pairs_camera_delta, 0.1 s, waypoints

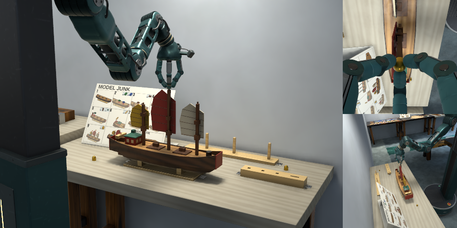R -8 -113 1689, 0 97 24, -87 12 -48, 13, tips 0 -15 152, 12 7 152, -14 8 152. Base. Camera 1377, 0 -97 -24

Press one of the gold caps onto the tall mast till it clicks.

position x=+0 y=+2 z=+0 grip=-13 thumb thumb_x=+0 thumb_y=+20 thumb_z=-12 index index_x=-25 index_y=-14 index_z=-18 middle middle_x=+25 middle_y=-15 middle_z=-18 | base forward=-1 left=+0 turn_left=+0.0
